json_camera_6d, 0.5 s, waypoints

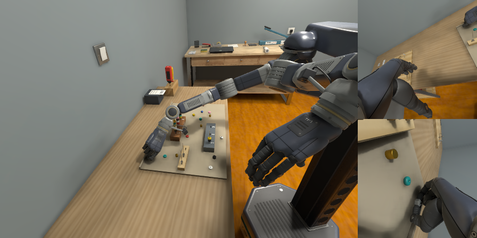R -143 177 833, -54 67 51, -11 54 -83, 4, tips 18 33 106, 18 61 108, 7 43 70, -10 40 63, -21 40 57. L 214 106 380, 8 83 55, 98 -15 8, 96, tips 15 12 123, 21 -106 124, 4 -106 125, -13 -107 122, -28 -104 102. Base. Camera 1402, -8 -83 -55
{"right": {"position": [-0.143, 0.177, 0.833], "rotation": [0.835, 0.505, 0.220, -0.110, 0.544, -0.832], "gripper": 0.004, "thumb": [0.018, 0.033, 0.106], "index": [0.018, 0.061, 0.108], "middle": [0.007, 0.043, 0.070], "ring": [-0.010, 0.040, 0.063], "little": [-0.021, 0.040, 0.057]}, "left": {"position": [0.214, 0.106, 0.380], "rotation": [-0.154, -0.530, 0.834, 0.985, -0.154, 0.084], "gripper": 0.096, "thumb": [0.015, 0.012, 0.123], "index": [0.021, -0.106, 0.124], "middle": [0.004, -0.106, 0.125], "ring": [-0.013, -0.107, 0.122], "little": [-0.028, -0.104, 0.102]}, "base": [0.000, 0.000, 0.000]}

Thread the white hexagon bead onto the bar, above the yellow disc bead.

{"right": {"position": [-0.129, 0.145, 0.816], "rotation": [0.832, 0.509, 0.218, -0.119, 0.549, -0.827], "gripper": 0.003, "thumb": [0.018, 0.033, 0.105], "index": [0.019, 0.058, 0.107], "middle": [0.007, 0.043, 0.070], "ring": [-0.010, 0.041, 0.062], "little": [-0.021, 0.039, 0.056]}, "left": {"position": [0.214, 0.106, 0.380], "rotation": [-0.154, -0.530, 0.834, 0.984, -0.155, 0.083], "gripper": 0.096, "thumb": [0.015, 0.012, 0.123], "index": [0.021, -0.106, 0.124], "middle": [0.004, -0.106, 0.125], "ring": [-0.013, -0.107, 0.122], "little": [-0.028, -0.104, 0.102]}, "base": [0.000, 0.000, 0.000]}
